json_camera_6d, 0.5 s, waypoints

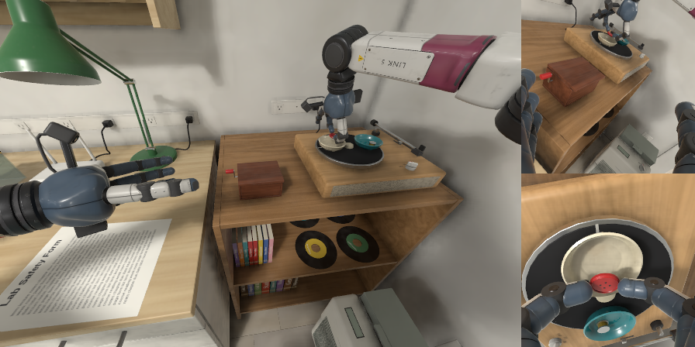R 227 -119 562, 19 64 74, -8 -74 66, 21, tips 0 -23 129, 23 88 140, 0 16 131, -23 91 138. L -146 7 306, 80 -21 57, 60 14 -79, 126, tips 0 76 145, 23 -74 147, 0 -74 147, -23 -74 147. Camera 371, 0 -79 -62
{"right": {"position": [0.227, -0.119, 0.562], "rotation": [-0.978, 0.189, 0.092, -0.082, -0.745, 0.662], "gripper": 0.021, "thumb": [0.000, -0.023, 0.129], "index": [0.023, 0.088, 0.140], "middle": [0.000, 0.016, 0.131], "ring": [-0.023, 0.091, 0.138]}, "left": {"position": [-0.146, 0.007, 0.306], "rotation": [-0.085, -0.969, -0.231, 0.599, 0.135, -0.789], "gripper": 0.126, "thumb": [0.000, 0.076, 0.145], "index": [0.023, -0.074, 0.147], "middle": [0.000, -0.074, 0.147], "ring": [-0.023, -0.074, 0.147]}}

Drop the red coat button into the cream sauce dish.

{"right": {"position": [0.227, -0.112, 0.568], "rotation": [-0.977, 0.191, 0.091, -0.083, -0.743, 0.665], "gripper": 0.007, "thumb": [0.000, -0.020, 0.128], "index": [0.023, 0.090, 0.139], "middle": [0.000, 0.012, 0.129], "ring": [-0.023, 0.095, 0.136]}, "left": {"position": [-0.146, 0.007, 0.306], "rotation": [-0.085, -0.969, -0.231, 0.599, 0.135, -0.789], "gripper": 0.126, "thumb": [0.000, 0.076, 0.145], "index": [0.023, -0.074, 0.147], "middle": [0.000, -0.074, 0.147], "ring": [-0.023, -0.074, 0.147]}}
